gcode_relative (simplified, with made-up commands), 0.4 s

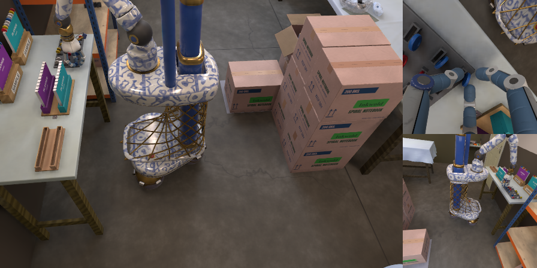R 414 -151 794, 0 1 -100, -29 96 1, 20, tips 0 -18 147, 16 9 147, -16 9 146. Base. Camera -18 1177 1915, -12 -58 -80, -99 12 6

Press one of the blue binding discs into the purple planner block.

G91 G1 X0.0 Y0.0 Z0.0 A0.0 B0.0 C0.0 S7.2
M100 (thumb) 0.0 7.6 0.8
M100 (index) -7.4 -3.5 0.1
M100 (middle) 4.8 -2.8 0.0
